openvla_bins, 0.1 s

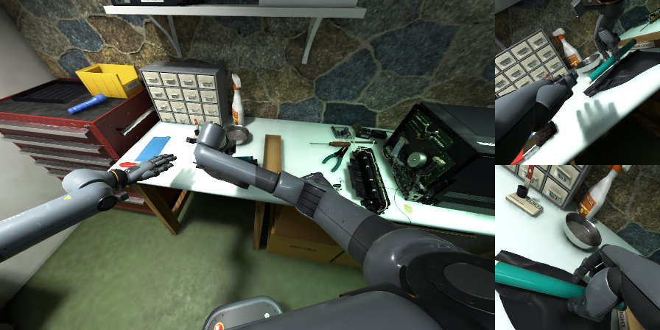R -96 -29 716, -1 70 71, 29 -68 67, 8, tips 14 30 123, 25 64 125, 6 44 69, -13 40 61. L -325 62 630, 25 49 83, -33 85 -41, 28, tips 58 -103 74, 33 -143 97, 6 -153 101, -22 -144 97. Base. Head -11 46. Camera 1356, 0 -70 -72

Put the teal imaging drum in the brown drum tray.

132 127 127 128 119 119 0 128 128 128 128 128 128 128 128 127 128 128 127 128 128 128 128 128 128 75 128 128 128 128 128 128 128 128 128 128 128 128 128 128 128 128 128
